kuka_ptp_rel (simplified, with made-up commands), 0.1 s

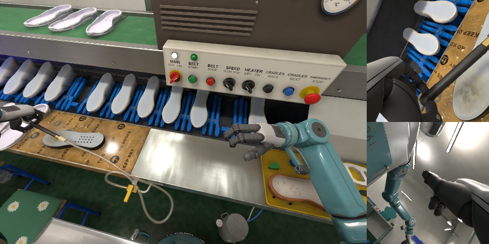R joints 30 25 -22 99 129 -82 -78, 365 -49 256, -24 85 -46, -24 41 88, 0, tips 65 96 80, 23 72 101, 5 75 107. L joints -13 67 25 73 83 -49 -46, 404 683 104, 4 25 -97, -99 17 0, 5, tips 18 -33 106, 18 -60 108, 7 -45 63. Torso joints 290. Base. Head 12 50. Camera 150 16 588, 63 13 -77, 21 -98 0

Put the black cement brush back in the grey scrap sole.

L: PTP_REL {A1 3.70, A2 -0.68, A3 -1.02, A4 -6.95, A5 3.26, A6 -1.51, A7 -8.78}
L: GRIP(0.0)
